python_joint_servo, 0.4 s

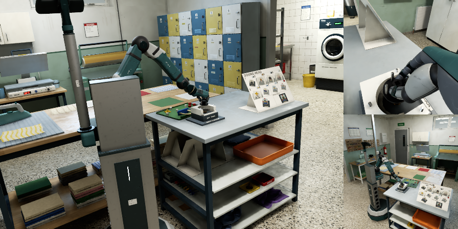R joints 81 28 114 -12 55, 194 -599 133, 55 -30 -78, -52 -85 -3, 5, tips 16 32 124, 16 61 125, 7 45 63. Torso joints 641. Base. Camera -1511 136 624, 92 -27 -29, -31 -95 -8
arm.servo_j([1.410, 0.487, 1.993, -0.210, 0.952])
arm.gripper.move(0.005)
arm.move_thumb(0.016, 0.032, 0.124)
arm.move_index(0.016, 0.061, 0.125)
arm.move_middle(0.007, 0.045, 0.063)
torso.move(0.641)
base.move(0.000, 0.000, 0.000)

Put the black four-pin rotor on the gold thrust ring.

arm.servo_j([1.411, 0.541, 2.000, -0.287, 0.944])
arm.gripper.move(0.000)
arm.move_thumb(0.016, 0.042, 0.121)
arm.move_index(0.017, 0.051, 0.122)
